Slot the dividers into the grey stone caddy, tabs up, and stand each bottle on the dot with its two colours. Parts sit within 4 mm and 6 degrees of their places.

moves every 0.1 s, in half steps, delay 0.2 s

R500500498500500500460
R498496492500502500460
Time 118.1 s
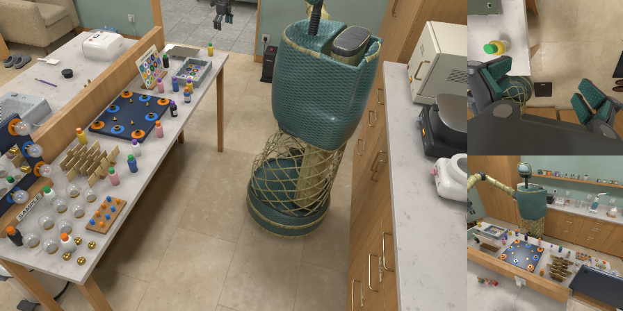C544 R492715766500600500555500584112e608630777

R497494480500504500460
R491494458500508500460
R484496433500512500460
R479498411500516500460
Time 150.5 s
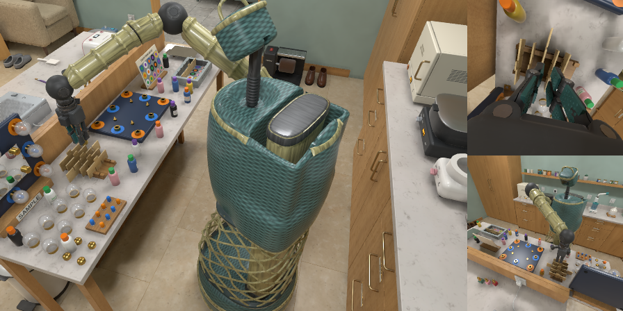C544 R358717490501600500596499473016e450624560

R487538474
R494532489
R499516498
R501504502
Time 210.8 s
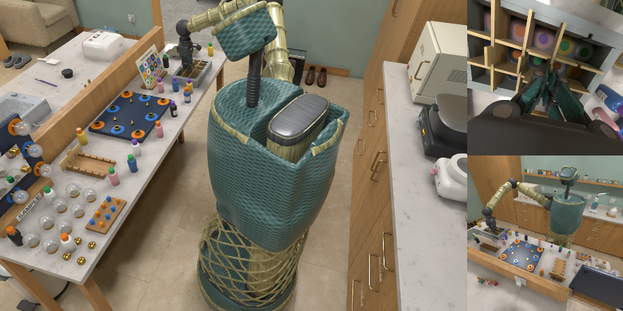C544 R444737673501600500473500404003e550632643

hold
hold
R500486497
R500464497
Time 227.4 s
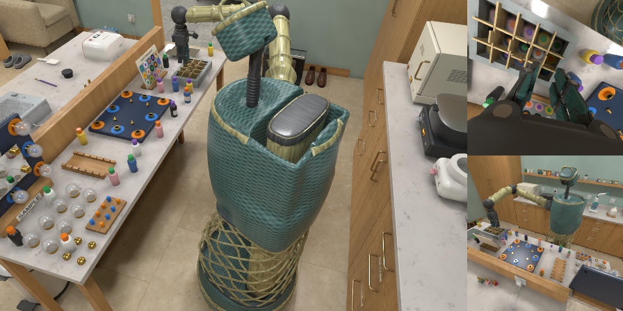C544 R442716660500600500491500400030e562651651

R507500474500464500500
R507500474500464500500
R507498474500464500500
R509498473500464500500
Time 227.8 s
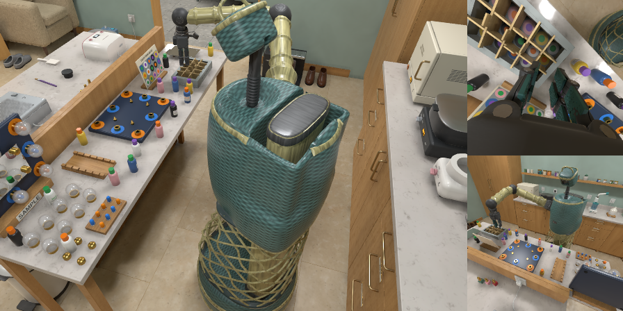C544 R444716654500600500518500402030e564652651

R509498473500464500500
R509500473500464500500
R507500474500464500500
R507500474500464500500
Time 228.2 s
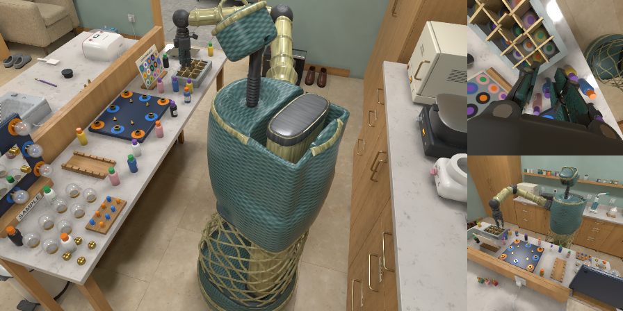C544 R446716648500600500544500410030e566653651

R507498474500464500500
R509498473499462498500e504508502
R509500473499464498500e504508502
R507502474500464500500e504508502
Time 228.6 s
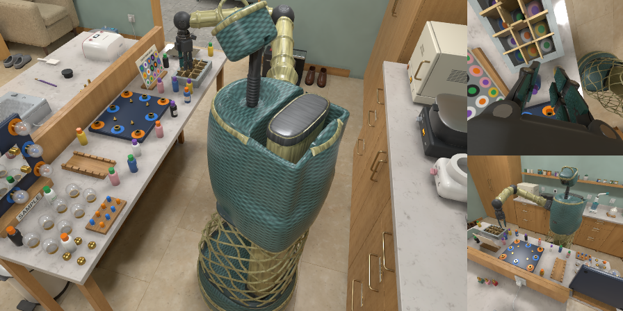C544 R447716643499600500566500425030e568654651

R507500474500464500500
R507498474500464500500
R507500474500464500500
R507500474500466500500
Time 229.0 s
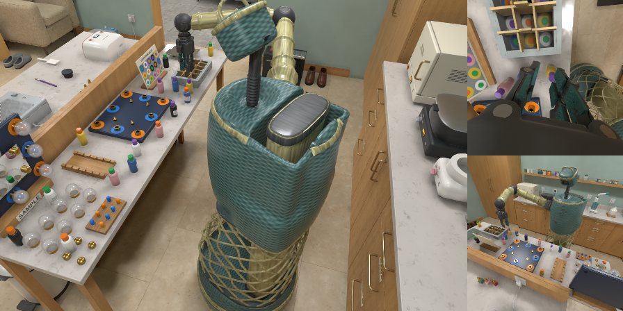C544 R449716638500600500584500446030e569655652

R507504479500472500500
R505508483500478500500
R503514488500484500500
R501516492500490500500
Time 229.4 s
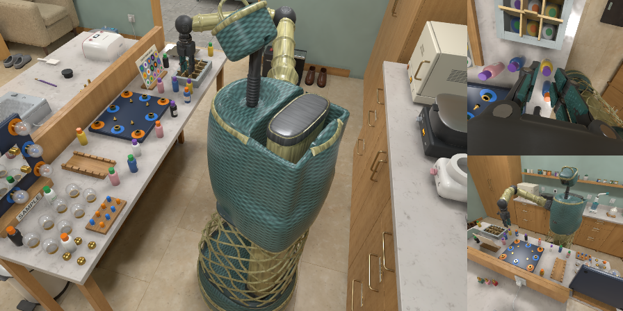C544 R451717633500600500594500467030e570655652

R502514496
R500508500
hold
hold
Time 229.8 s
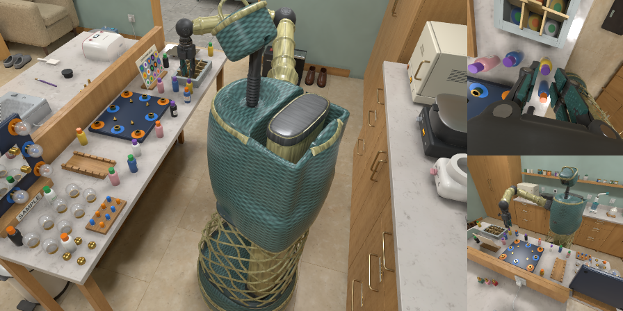C544 R451720632500600500596500473030e570656652

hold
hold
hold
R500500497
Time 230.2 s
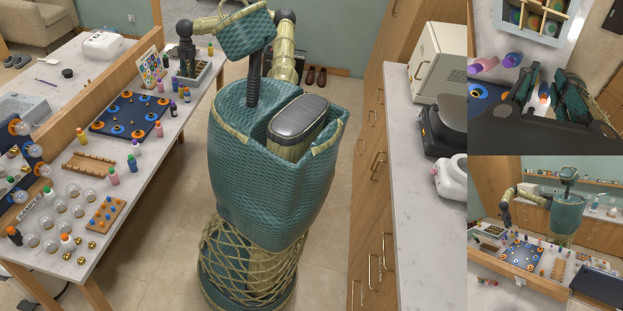C544 R451720632500600500596500473030e570656652

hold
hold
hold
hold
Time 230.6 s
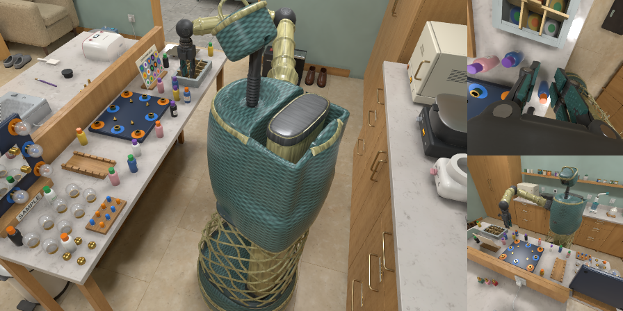C544 R451720632500600500596500473030e570656652

hold
R484498480
R466498460500498500500
R447498442
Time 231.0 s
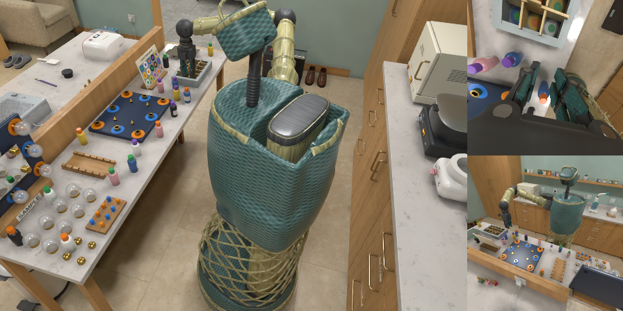C544 R450720630499600500596500473030e568656652

R441498435e426484497
R452498446499500498500
R469500464
R485500481
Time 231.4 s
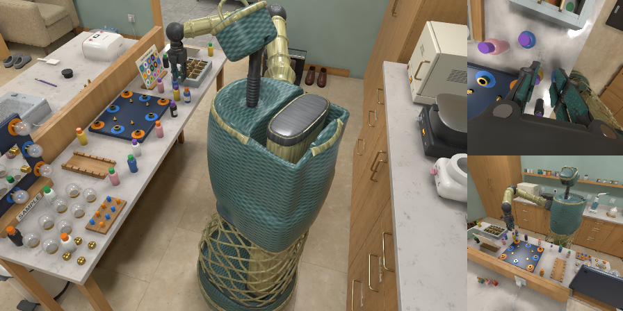C544 R439720618500600500596500474030e555652651

hold
hold
hold
R495514494501500502500
R490530490
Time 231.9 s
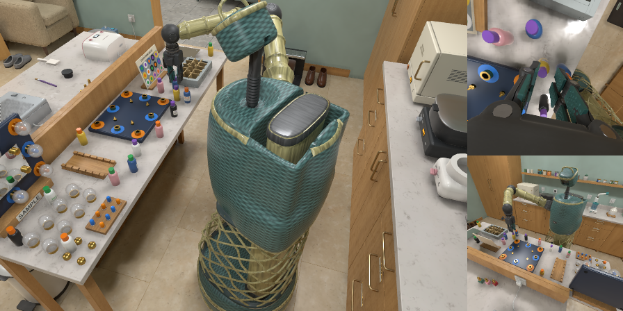C544 R437720616500600499596499474030e552651651

R491540492
R498542497
R502534499
R500520500
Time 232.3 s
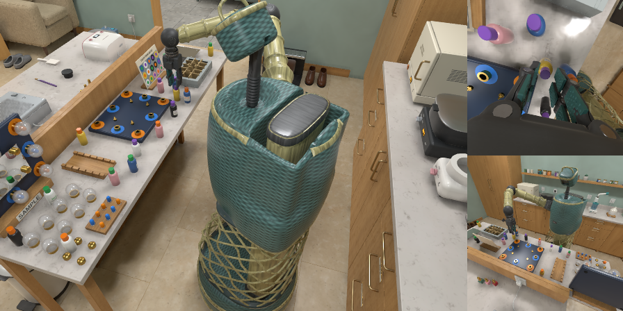C544 R436726615500600500596500474030e549653652

R500508500
R499504498
hold
hold
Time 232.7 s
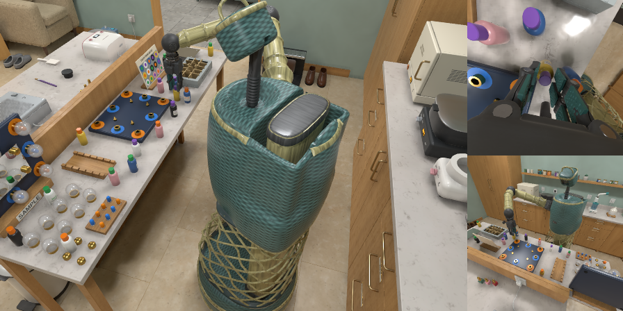C544 R436730615500600500596500474030e549655652

R500498500500500500482
hold
hold
hold
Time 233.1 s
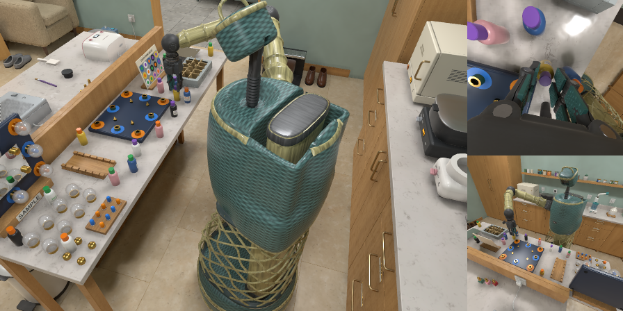C544 R436730615500600500596500474018e549655652

R499496498
R499478498500500500494
R499456498
R502428499
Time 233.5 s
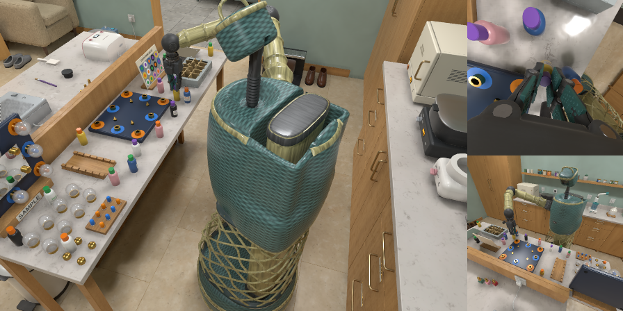C544 R436729615500600500596500474017e549654652

R500410500
R502404509e514472492
R502408522500500500500e515478493
R504422548
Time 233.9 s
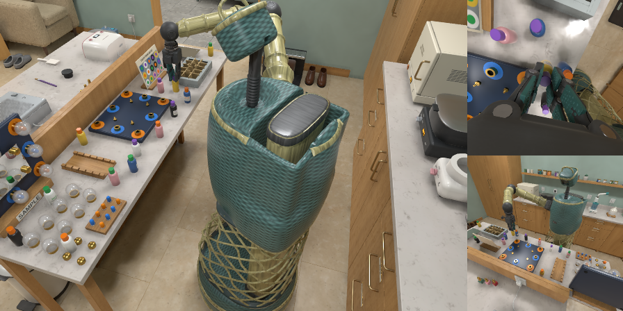C544 R436711615500600500596500474017e552648650

R509444569
R509470589
R511490601
R512500605
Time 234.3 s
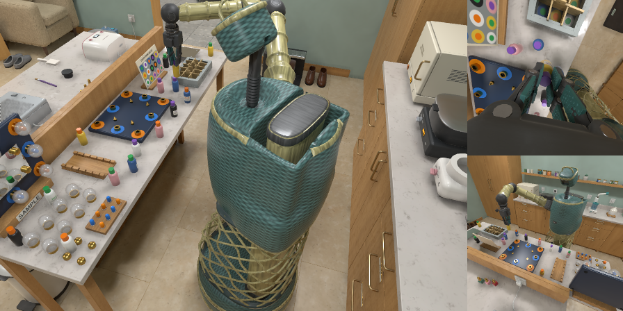C544 R438699629499600499596500473017e557646649

R512502605
R511500604
R511500604
R512500605
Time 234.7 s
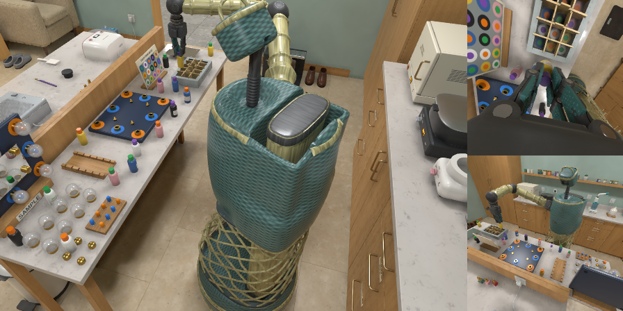C544 R440699652500600499596500474017e561649650

R512500605e499516506
R511500604
R512502603
R510500599
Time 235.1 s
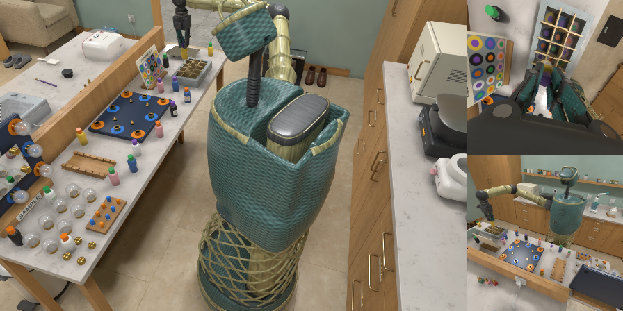C544 R443699675500600499596500474017e561652651

R508500591
R507506573
R506514556
R503518536
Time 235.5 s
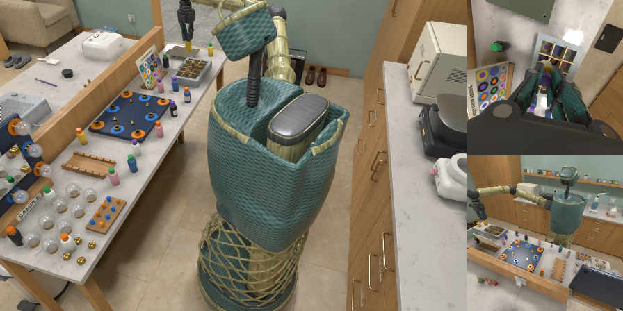C544 R445699695500600499596500473017e557653652

R499520518
R499520506
R500516500
R500508497
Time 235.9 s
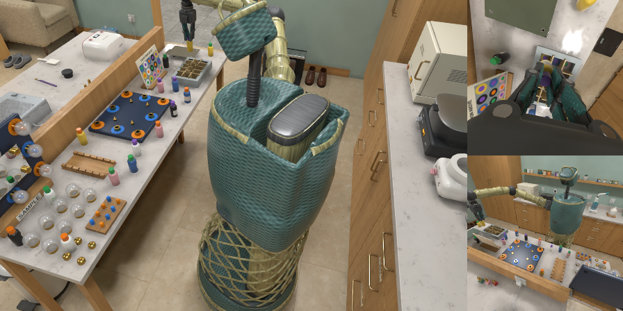C544 R446704700500600500596500474017e556655652

hold
hold
hold
hold
R499510498
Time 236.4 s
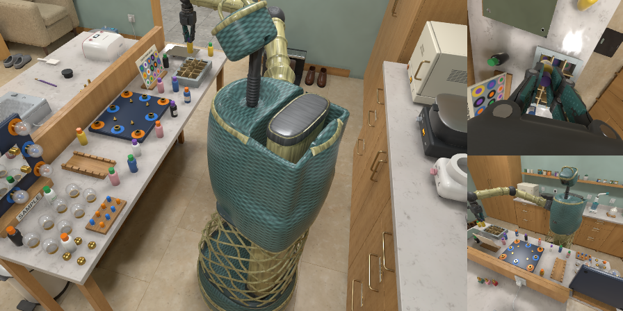C544 R446705700500600500596500473017e556656653

R499522498
R499534498
R499540498
R499542498
R499540498
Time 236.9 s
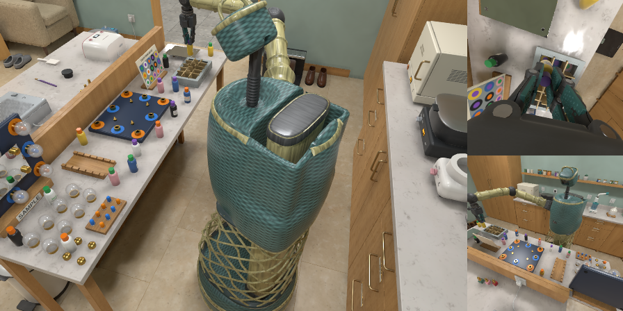C544 R445711700500600500596500473017e557658653

R499540498
R500542497
R500540497
R499534498
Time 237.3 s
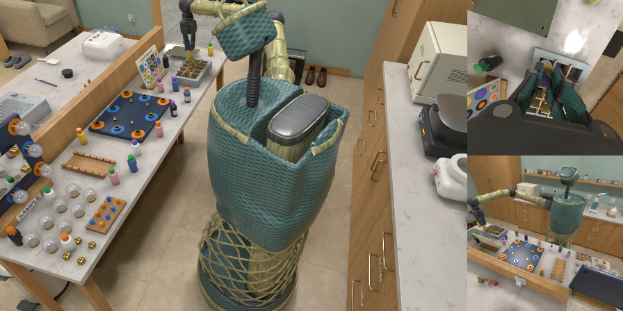C544 R445720700500600500596500473017e557661654

R499522498
R499514498
hold
hold
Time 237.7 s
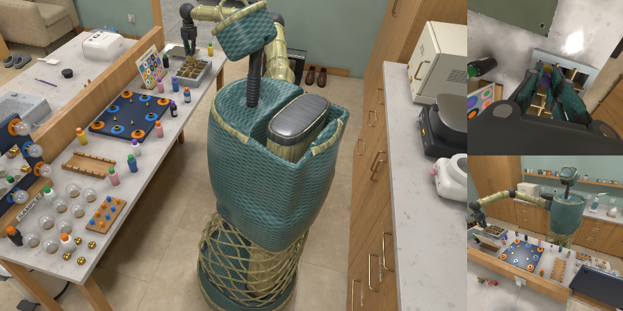C544 R445727700500600500596500474017e557663654

hold
R500498497500500500512
hold
hold
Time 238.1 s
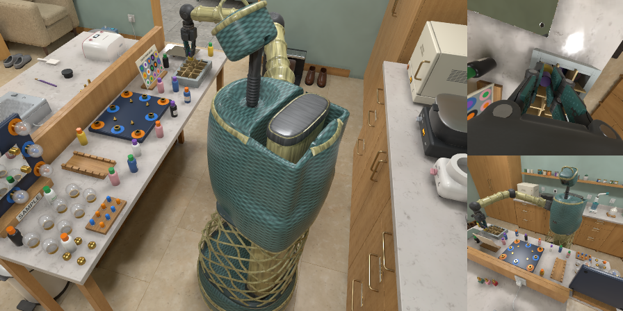C544 R445727700500600500596500474020e557663654

hold
R500486500
R500464500e497496500
R498448491
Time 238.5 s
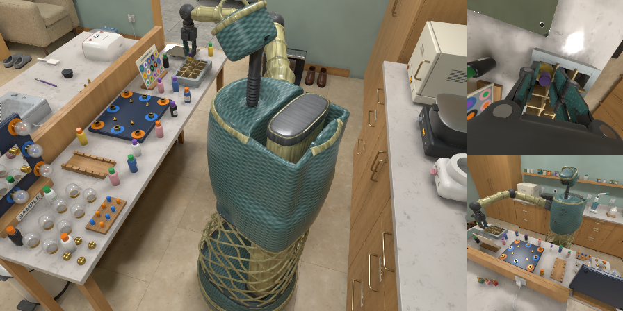C544 R445727700500600500596500474029e557663654

R495444481
R492456461
R486478437
R481496415
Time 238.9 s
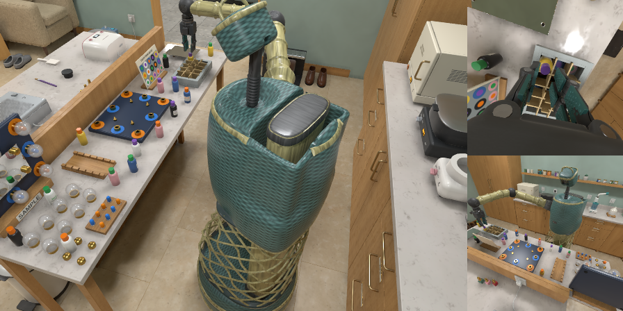C544 R445716696499600500596501473029e558660654

R478498401
R476498392
R476498389
R474500390
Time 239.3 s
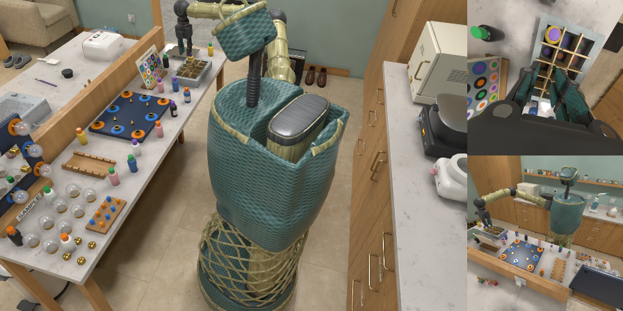C544 R440716676499600500596501474029e559657653

R474500390
R477500393499500498500e480492498
R478498398e475490497
R479504412e478492497
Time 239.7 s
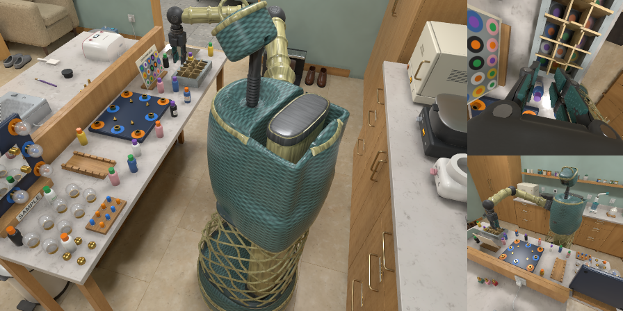C544 R435716653500600501596500474029e556655652

R483510430e479498499
R489516450e484502500
R493516472
R497512487
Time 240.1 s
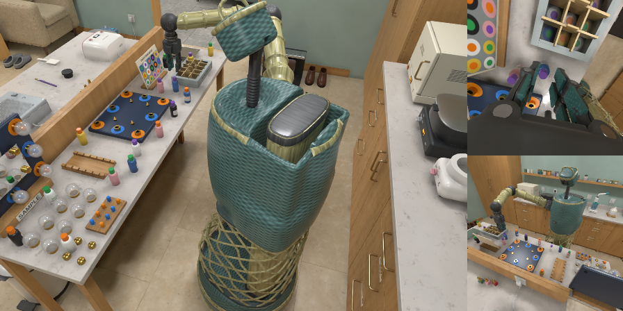C544 R432718638500600500596500473029e551653652

R499508496
hold
hold
hold
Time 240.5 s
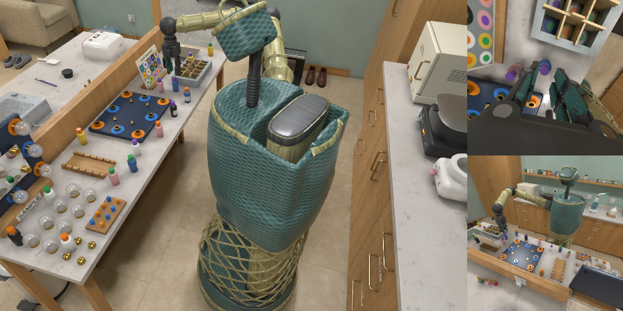C544 R432720636500600500596500473029e551654652

R499518498
R497536500
R498544501
R500542500
R500532497
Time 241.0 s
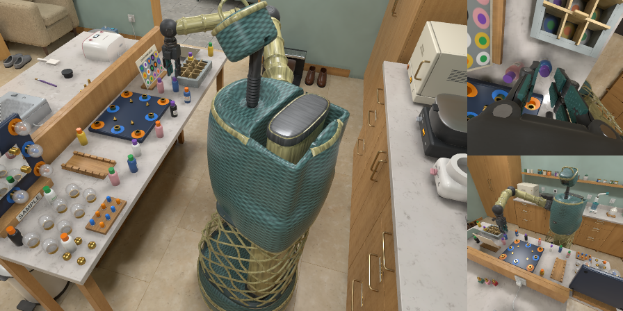C544 R431724636500600500596500473029e550656652

R499520498
R499510498
hold
hold
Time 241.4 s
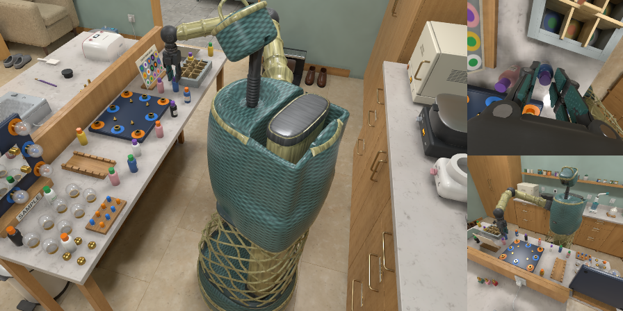C544 R431731636500600500596500473029e549658653

hold
R500498500500500500482
hold
hold
hold
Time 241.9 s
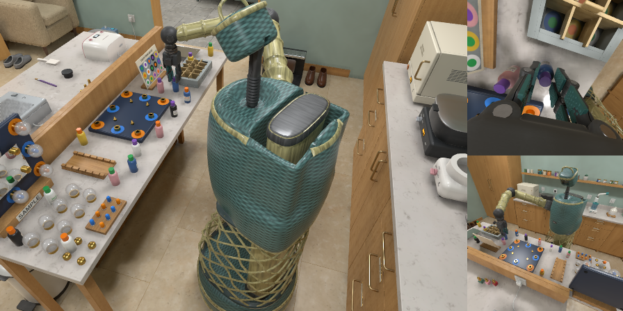C544 R431731636500600500596500473022e550658653

R499488498
R499468498
R500440497
R500416497
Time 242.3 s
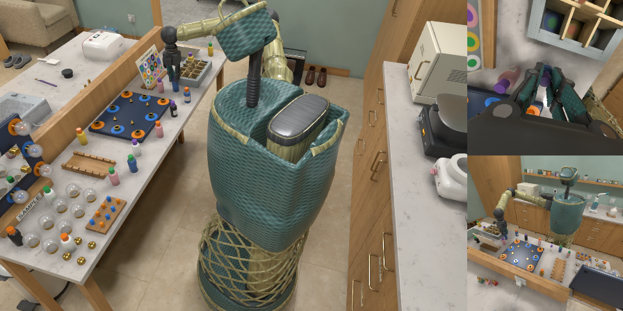C544 R431729636500600500596500473017e550657653

R502404503
R507402515e512474493
R514414534
R523430558
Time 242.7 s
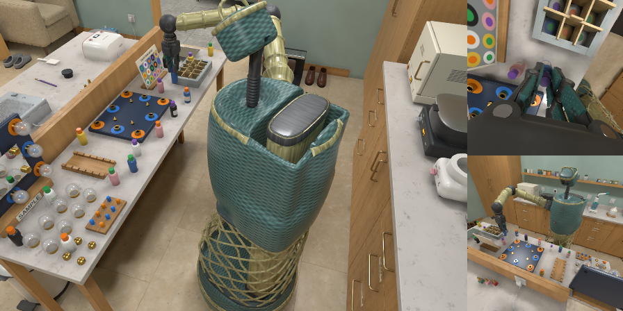C544 R432712637500600500596500474017e552650651

R532456579
R537480595
R539498601
R541502603
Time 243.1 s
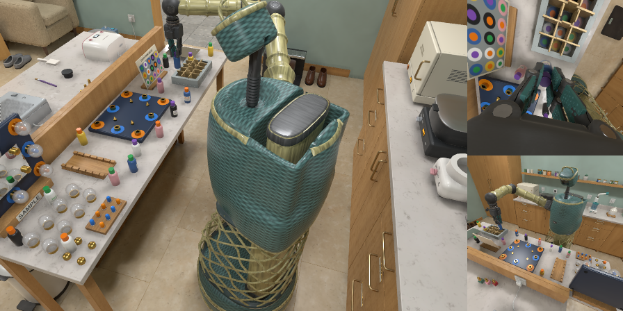C544 R437699651500600499596500473017e558650651

R542500602
R541498600503500500500
R540500599
R539500594
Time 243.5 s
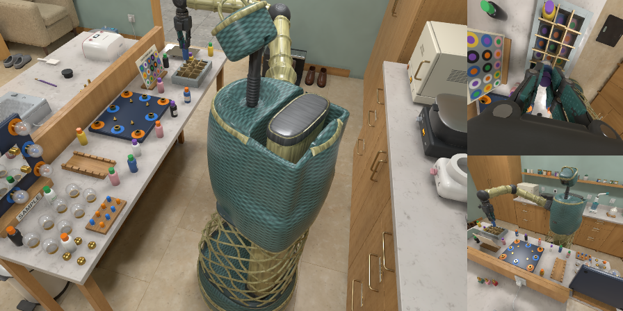C544 R446699673500600499596500473017e564653651

R534504582e511516504
R526508566
R518516545
R509522524
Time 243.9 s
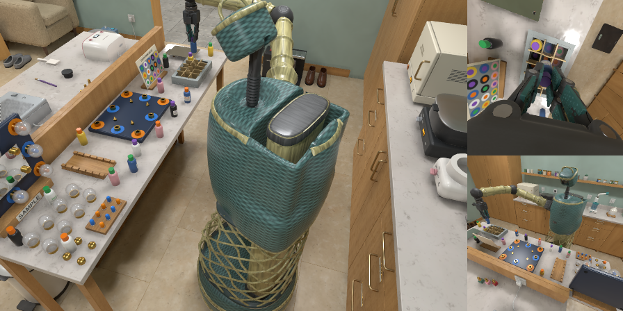C544 R454700692500600499596500473017e567655652

R502522509
R498516501
R499510498
hold
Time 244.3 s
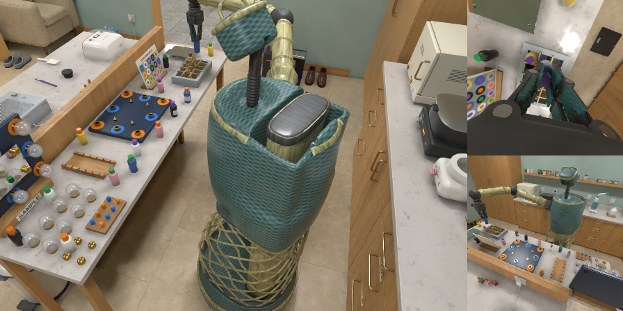C544 R456704698500600500596500474017e567657653

hold
hold
hold
R498512497
R496528495
